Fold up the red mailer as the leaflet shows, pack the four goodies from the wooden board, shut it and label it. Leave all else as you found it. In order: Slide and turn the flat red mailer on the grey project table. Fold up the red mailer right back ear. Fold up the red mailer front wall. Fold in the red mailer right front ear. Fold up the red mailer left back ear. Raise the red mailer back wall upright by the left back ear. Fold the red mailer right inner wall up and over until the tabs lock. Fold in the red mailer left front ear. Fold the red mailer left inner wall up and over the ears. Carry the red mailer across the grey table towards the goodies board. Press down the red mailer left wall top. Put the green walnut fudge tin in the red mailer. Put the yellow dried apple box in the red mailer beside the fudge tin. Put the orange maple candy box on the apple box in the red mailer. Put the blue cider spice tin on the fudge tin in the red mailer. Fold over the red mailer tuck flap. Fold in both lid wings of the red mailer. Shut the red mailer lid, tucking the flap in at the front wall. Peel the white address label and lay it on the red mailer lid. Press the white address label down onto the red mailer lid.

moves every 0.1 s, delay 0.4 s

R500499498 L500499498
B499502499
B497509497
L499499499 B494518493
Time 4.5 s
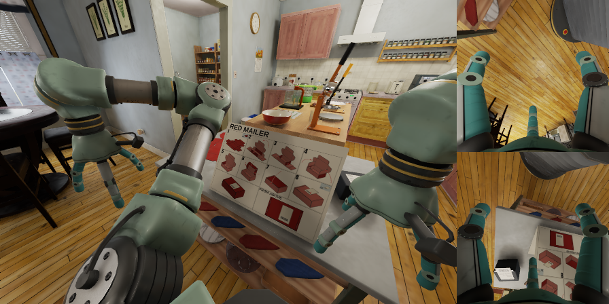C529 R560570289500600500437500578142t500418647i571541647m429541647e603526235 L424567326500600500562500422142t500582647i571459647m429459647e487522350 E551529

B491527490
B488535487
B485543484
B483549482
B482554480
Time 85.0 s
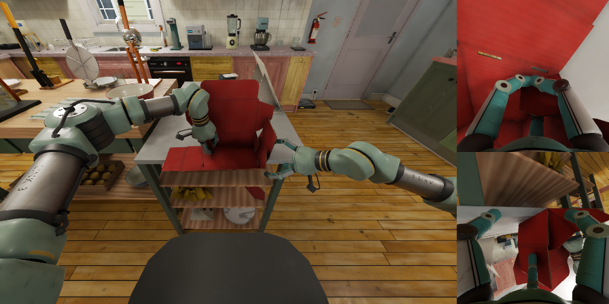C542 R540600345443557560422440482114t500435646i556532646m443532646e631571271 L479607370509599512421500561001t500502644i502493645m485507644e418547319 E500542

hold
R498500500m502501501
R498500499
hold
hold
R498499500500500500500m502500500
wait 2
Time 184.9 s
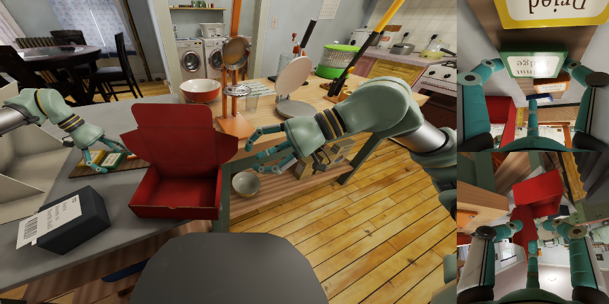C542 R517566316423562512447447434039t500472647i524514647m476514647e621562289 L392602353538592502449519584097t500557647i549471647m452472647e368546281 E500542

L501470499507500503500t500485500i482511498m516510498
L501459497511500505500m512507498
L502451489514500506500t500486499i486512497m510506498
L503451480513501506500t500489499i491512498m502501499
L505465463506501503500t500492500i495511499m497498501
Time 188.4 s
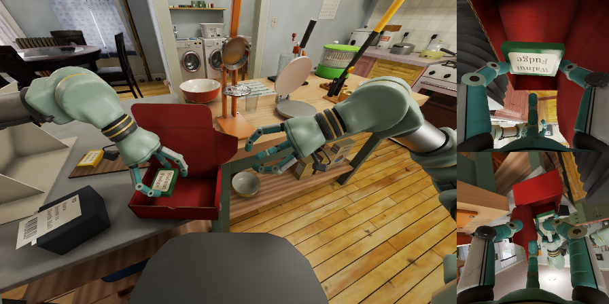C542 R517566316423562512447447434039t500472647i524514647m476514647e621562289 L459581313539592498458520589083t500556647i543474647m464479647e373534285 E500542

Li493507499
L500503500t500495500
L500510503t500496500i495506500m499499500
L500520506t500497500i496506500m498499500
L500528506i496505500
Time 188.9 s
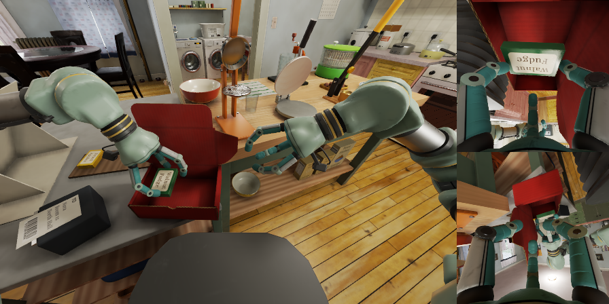C542 R516566316423562512447447434039t500472647i524514647m476514647e621562289 L459581313539592498458520589081t500555647i543473647m465480646e373534285 E500542

L500534504i496505500m498499500
L500536501501500500500
L500532500
L500524499t500496500i494506499m501501500
L500517499t500495500i493506499m502501500
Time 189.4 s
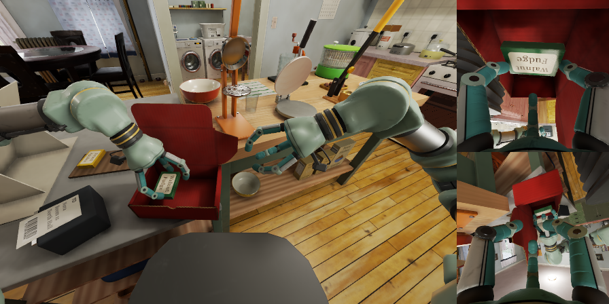C542 R517566316423562512447447434039t500472647i524514647m476514647e621562289 L459591316539592497458520589083t500555647i544473647m464479646e373539286 E500542

L500512499m503501500
L501508499m502501500
L501507499t500496500i497507501m499500500
Lt500496500i499507501m498499500
Lt500497500i499506501
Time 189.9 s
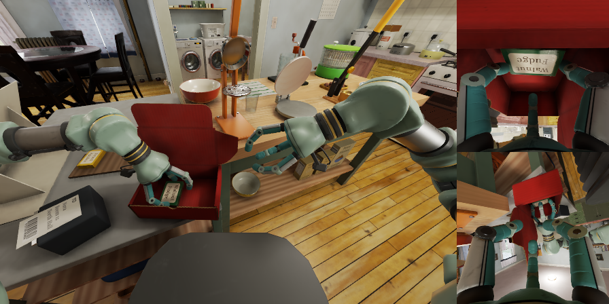C542 R517566316423562512447447434039t500472647i524514647m476514647e621562290 L459601316539592498458520589081t500555647i541472646m465480646e373544287 E500542

Lm498499500
Li499505502m498499500
L502503498t500497500i500504502m498498500
L502500498t500498500i503502502m494497501e498498498
L502498498t500499500i506500502m491495501
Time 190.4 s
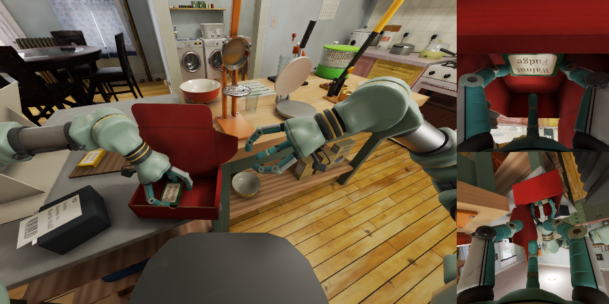C542 R517566316423562512447447434039t500472647i524514647m476514647e621562290 L459602316538592497459520589083t500556646i540472645m463479646e373544288 E500542

L501498499i507500501m491495500
L501498498i508500501
L500498498i509500501
L500496498i508500501
L500492499
L500485498i501500500
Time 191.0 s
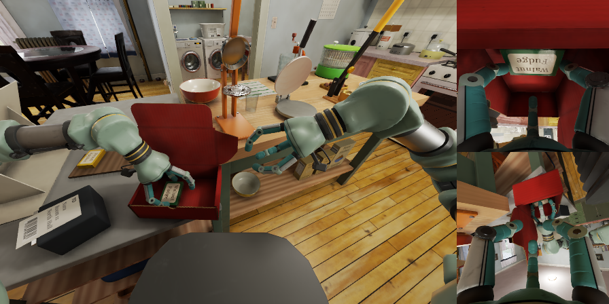C542 R516566316423562512447447434039t500472647i524514647m476514647e621562289 L459601316538592497458520589091t500556646i543472646m454474647e373543287 E500542

L500477497i498500500
L500468495t500501500i497500500
L500461492
L495459490
L488461487500498501500
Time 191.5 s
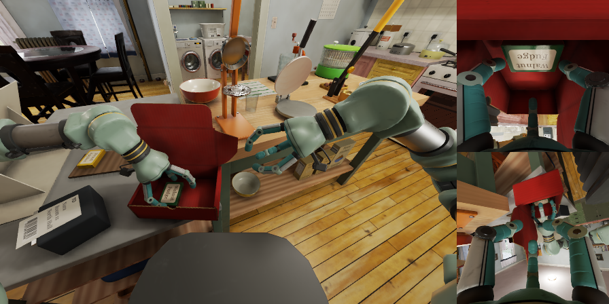C542 R516566316423562512447447434039t500472647i524514647m476514647e621562289 L459598316539592498458519589097t500555646i551472647m452473647e373541286 E500542

L473469485499496503500
L457481484499493505500
L444492483499491506500
L438497483500489506500
L436498487500489507500
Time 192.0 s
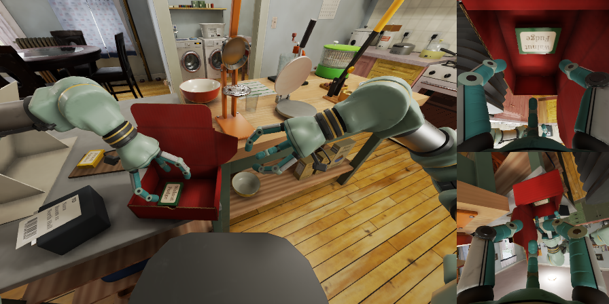C542 R516566316423562512447447434039t500472647i524514647m476514647e621562289 L456582312538592499457519588096t500556646i549472647m452472646e370534281 E500542

L436498495499489507500e482512459
L437499505499489508500e489508470
L439499515499489508500e493506480
L441499524500489508500e497502490
L444499531500489508500
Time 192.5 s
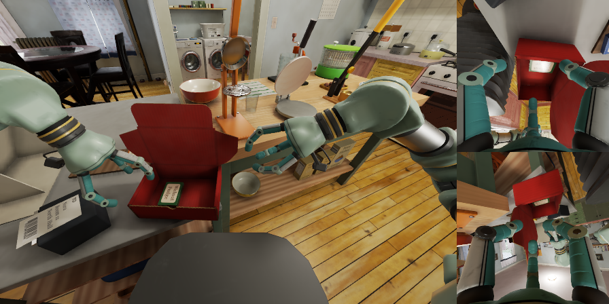C542 R517566316423562512447447434039t500472647i524514647m476514647e621562290 L431579306530595504443515581096t500556646i549472647m452472646e359539260 E500542

L448499538502488509500
L453499544504488510500
L458499549506488511500
L462499553507488511500
L464500554507488511500
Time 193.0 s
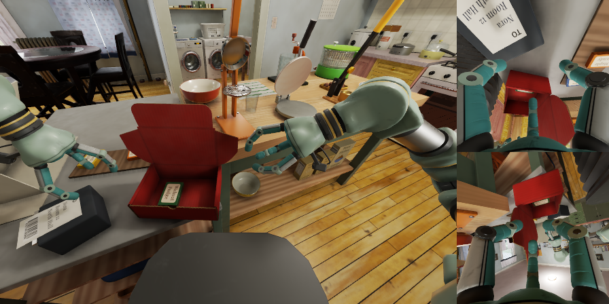C542 R517566316423562512447447434039t500472647i524514647m476514647e621562290 L404579316519598507428509569096t500556646i549472647m452472646e357541255 E500542

L464500555508488511500
L465500554508488511500
L466499552508489511500
L471499546507490509500
L478499536506492507500
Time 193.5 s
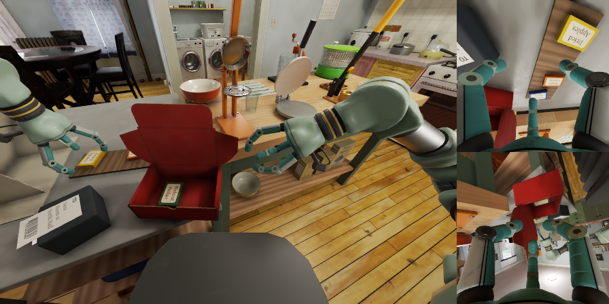C542 R517566316423562512447447434039t500472647i524514647m476514647e621562289 L385579338502599517417493555096t500556646i549472647m452472646e361537265 E500542

L486499524504495505500
hold
hold
hold
L501498499
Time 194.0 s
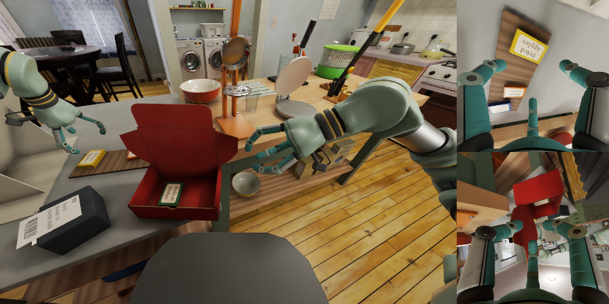C542 R517566316423562512447447434039t500472647i524514647m476514647e621562289 L372580358487596525411477540096t500556646i549472647m452472646e366535275 E500542

hold
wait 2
L502498499
hold
hold
L501498499
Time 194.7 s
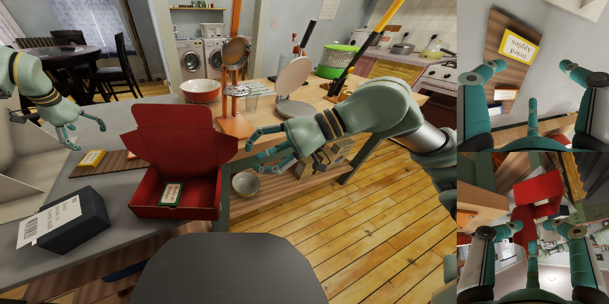C542 R517566316423562512447447434039t500472647i524514647m476514647e621562289 L370579361485595527411475539096t500556646i549472647m452472646e367535276 E500542

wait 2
L498505496496500498500t500495500i496502500m505502500
L494514492492500495500
L490524488487500492500i496502500m504502500
L489530486484500491500t500497500i497502500
L489533486484500491500i495503500m505503500
L491534488486500492500i498501500m501501500
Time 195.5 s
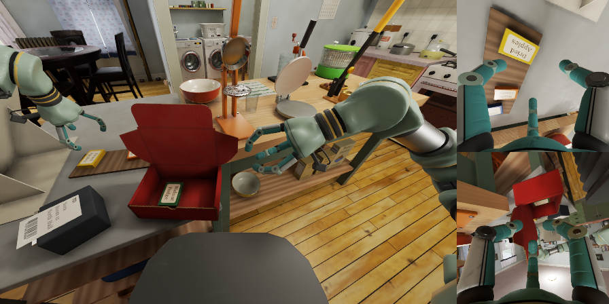C542 R517566316423562512447447434039t500472647i524514647m476514647e621562289 L370581360486596524411477540091t500554647i547473647m454473646e367535277 E500542

L494533491491500495500t500496500i496503500m505503500
L498530495t500499500i501500500m498499500
L500524497m498499500
L501517498t500502500
L501509499t500501500
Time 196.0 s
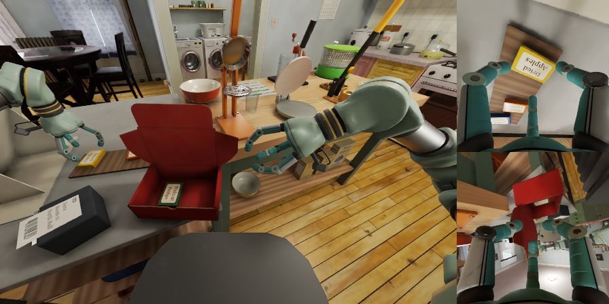C542 R517566316423562512447447434039t500472647i524514647m476514647e621562289 L366595354499600502409498542082t500550646i542476647m459476647e370540283 E500542

hold
hold
hold
Lt500496500i496502500m504502500
Lt500495500m504503500
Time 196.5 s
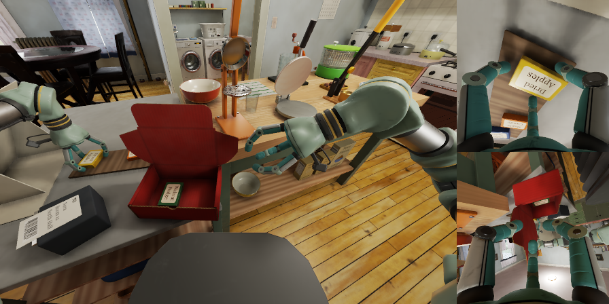C542 R517566315423562512447447434039t500472647i524514647m476514647e621562289 L365605354500600500410500543082t500549646i543476647m457475647e370544283 E500542

Lt500495500i496502500m504503500
Lt500495500i495502500m504503500
Lt500495500i495502500m504502500
Lt500495500i495503500m504502500
Lt500495500i495503500m504502500
Lt500498500i499501500m504502500
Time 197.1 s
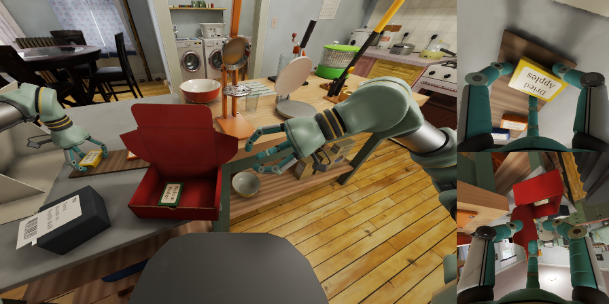C542 R517566316423562512447447434039t500472647i524514647m476514647e621562289 L365605354500600500410500543072t500544647i538478647m462478647e370544283 E500542

Lt500498500i496502499
Lt500493498i491506497m509505498
Lt500489497i485509495m514508496
Lt500488497m514508496
Lm513508496
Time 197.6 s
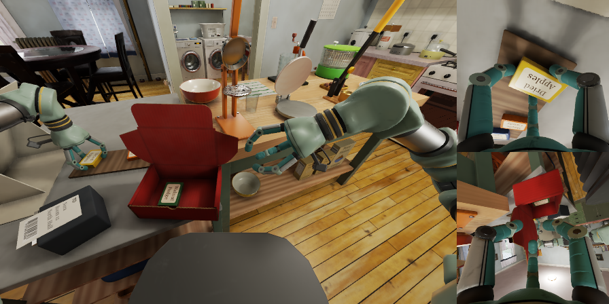C542 R517566316423562512447447434039t500472647i524514647m476514647e621562289 L365605354500600500410500543064t500540647i535480647m465480647e370544283 E500542

Lm513508496
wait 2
L501497499
L501491499
L501482499501500501500
L501471498506500504500e496486490
L502463497511500507500
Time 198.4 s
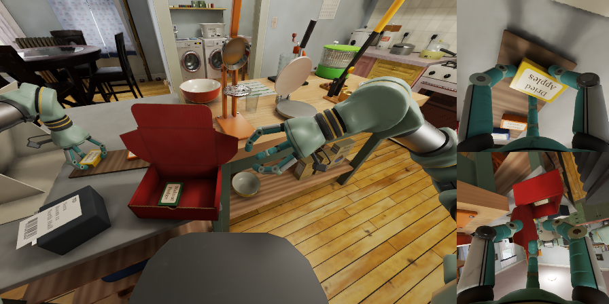C542 R517566316423562512447447434039t500472647i524514647m476514647e621562289 L365605354500600500410500543060t500538646i533481646m467481646e370544283 E500542

L504455494515500509500i487507497m512509496
L508453490515500510500
L519461479
L531473468503501502500
L540485459497502498500
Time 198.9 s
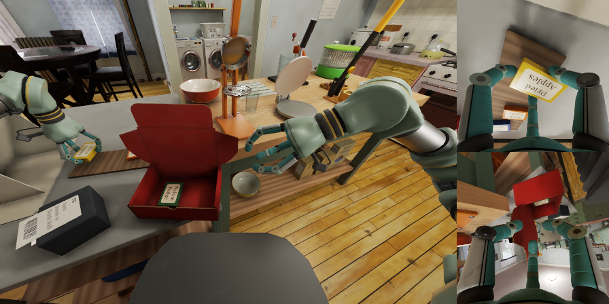C542 R517566315423562512447447434039t500472647i524514647m476514647e621562289 L365592353493599511410489542059t500538646i532481646m467481646e366538276 E500542

L543491455493502496500
L545495453491502495500
L545496453491502494500
L546497453491502494500
L546496455491502494500
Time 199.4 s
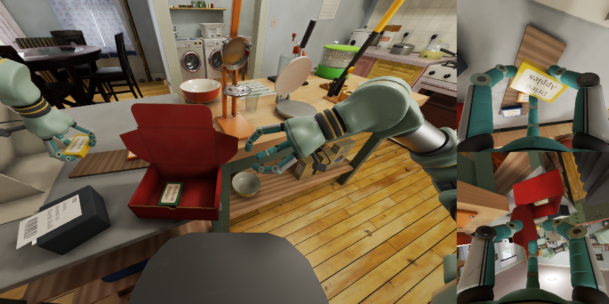C542 R517566316423562512447447434039t500472647i524514647m476514647e621562289 L378581340489598516411483543059t500538646i532481646m467482646e361536265 E500542

L549497457492502495500
L552497461494503496500e504493506
L555498465i489507497
L558498470497502498500
L560499475498502499500
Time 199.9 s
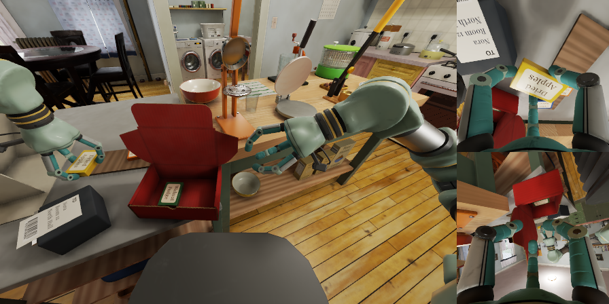C542 R517566316423562512447447434039t500472647i524514647m476514647e621562290 L398580320497600504412496546059t500538646i532481646m467482646e360537261 E500542

L561500482498502499500
L562500491499502499500
L562500499499502499500
L562500505499502499500
L561500509499502499500e544487551
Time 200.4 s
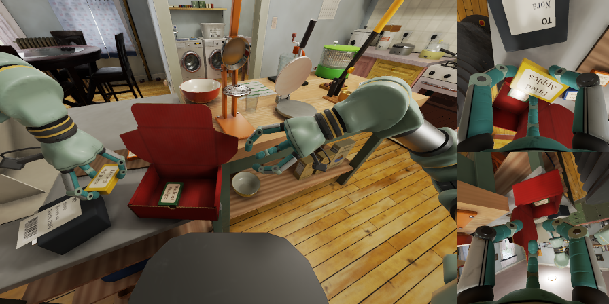C542 R517566316423562512447447434039t500472647i524514647m476514647e621562290 L423580307499600501413498550059t500538646i532481646m467482646e364532270 E500542

L560500511500502499500
L559499511500502499500
L558500510500502499500
L554500509500502499500
L545500508
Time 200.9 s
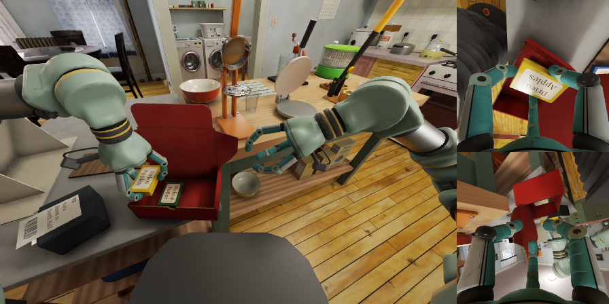C542 R516566316423562512447447434039t500472647i524514647m476514647e621562289 L450581309499600500415499552059t500538646i532481646m467482646e382526292 E500542

L533499506
L518499502
L507499500
Li490508497m513507496
hold
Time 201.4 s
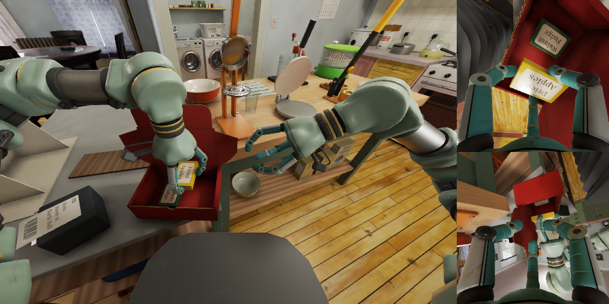C542 R516566316423562512447447434039t500472647i524514647m476514647e621562289 L472581313499600499416500554059t500538646i532481646m467482646e402524307 E500542

hold
hold
hold
L498499499
hold
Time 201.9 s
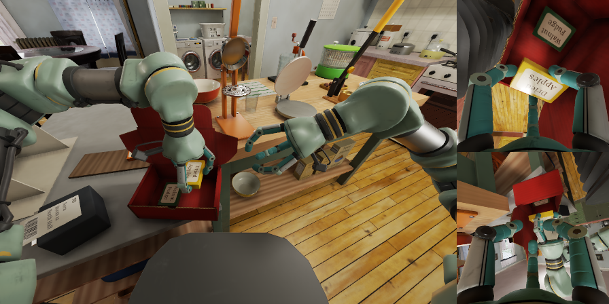C542 R516566316423562512447447434039t500472647i524514647m476514647e621562289 L474581313500600500416500554059t500538646i533482646m467481646e404524308 E500542

Li488506497m511508497
hold
L499499499
hold
hold
L500508502500501500500
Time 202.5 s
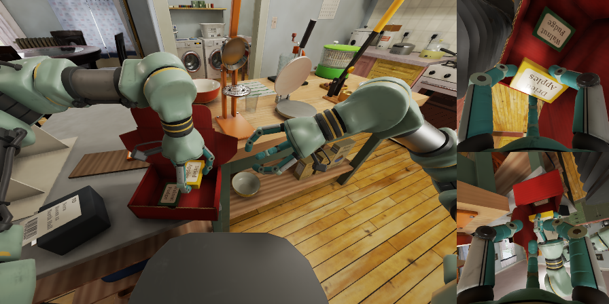C542 R516566316423562512447447434039t500472647i524514647m476514647e621562289 L474581313500600500416500554059t500538646i532482646m467482646e404524308 E500542

L500518505
L500529505
L500535504
L500538501
L500539500
L500533499
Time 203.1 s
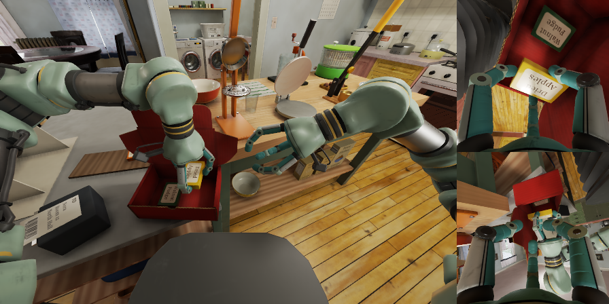C542 R516566316423562512447447434039t500472647i524514647m476514647e621562289 L474585315500600499416500555059t500538646i532482646m467482646e404528309 E500542

L499526499
L499517499
L499512499
hold
L500502499
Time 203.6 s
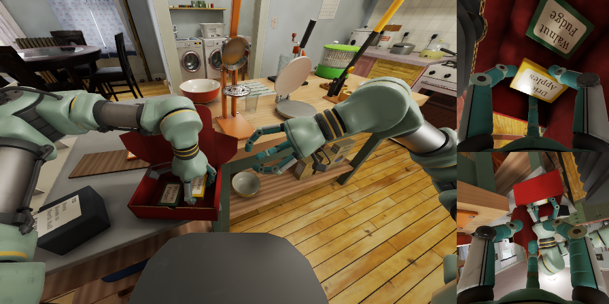C542 R516566315423562512447447434039t500472647i524514647m476514647e621562289 L474602315500600499416500555059t500538646i532482646m467482646e404538312 E500542

hold
hold
hold
Lt500494499i495503499m506504499
Lt500499500i500500501m501500500
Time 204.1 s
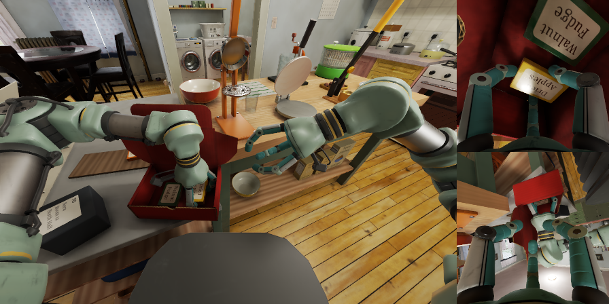C542 R516566315423562512447447434039t500472647i524514647m476514647e621562289 L474606315500600500416500555059t500538646i532482646m467482646e404541312 E500542

Lt500502500i501499500m499499500
Lt500503500i502499500m498499500
Lt500504500i503498500m497499500
Lt500506500i506497500m494497500
Li505497500m495497500
Li504498500
Lm498498500
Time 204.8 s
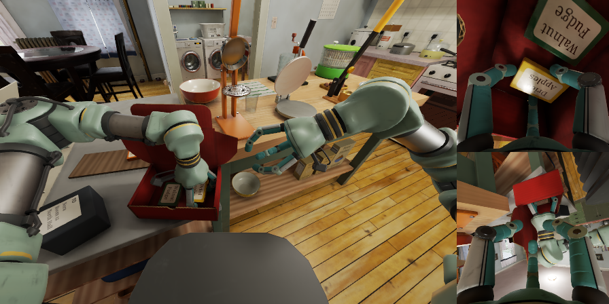C542 R516566316423562512447447434039t500472647i524514647m476514647e621562289 L474606315500600500416500555065t500541646i535480647m464480646e404541312 E500542

Li501499500
Lm500499500
L499498499
L499495499
L499490499
